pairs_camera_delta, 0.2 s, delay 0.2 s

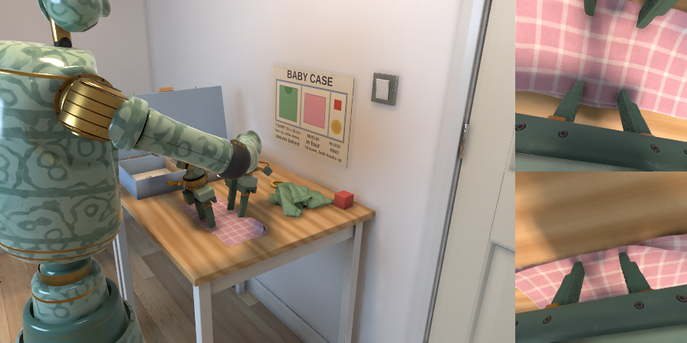R -67 119 1292, -17 95 25, 57 30 -76, 51. L -151 142 1236, 17 87 46, 56 30 -77, 49. Base. Camera 592, 0 -93 -36

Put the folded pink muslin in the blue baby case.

R: position x=-1 y=+1 z=+0 grip=-3 | L: position x=+0 y=+1 z=+0 grip=+1 | base forward=+0 left=+0 turn_left=+0.0
